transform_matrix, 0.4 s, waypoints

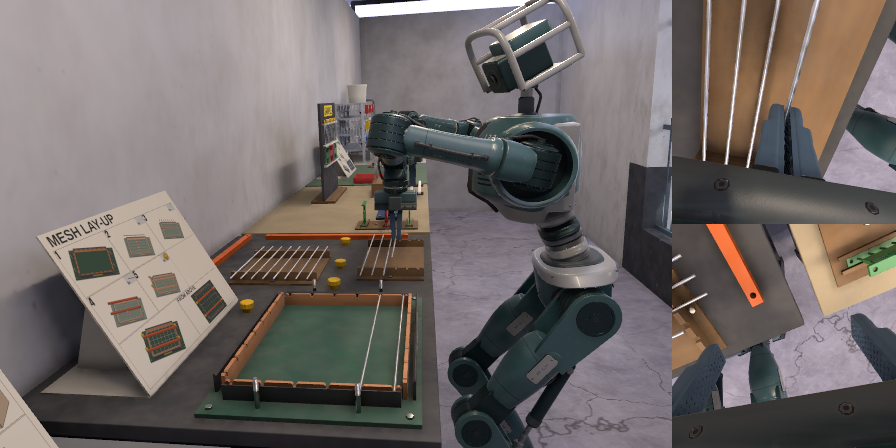R 329 -339 160, -1 0 -100, -19 -98 1, 110. L 354 -19 77, 1 -1 -100, -100 0 -1, 3. Base. Camera 272 1407 436, 17 -96 -22, -99 -16 -5
right matrix: 0.981 -0.193 -0.005 0.329 -0.193 -0.981 -0.005 -0.339 -0.004 0.006 -1.000 0.160; gripper: 0.110
left matrix: 0.004 -1.000 0.005 0.354 -1.000 -0.004 -0.007 -0.019 0.007 -0.005 -1.000 0.077; gripper: 0.003
base: 0.000 0.000 0.000

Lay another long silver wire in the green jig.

right matrix: 0.981 -0.193 -0.006 0.329 -0.193 -0.981 -0.005 -0.339 -0.005 0.006 -1.000 0.160
left matrix: 0.005 -1.000 0.001 0.375 -1.000 -0.005 -0.005 0.146 0.005 -0.001 -1.000 0.079; gripper: 0.000
